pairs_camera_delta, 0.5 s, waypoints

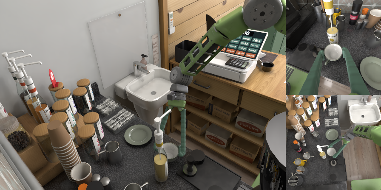R 113 234 956, -16 99 -4, -93 -14 32, 84. Camera 844, -9 -79 -61

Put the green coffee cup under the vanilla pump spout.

position x=+4 y=+13 z=+2 rotation rx=-0.3 ry=-2.8 rz=-2.1 grip=-10
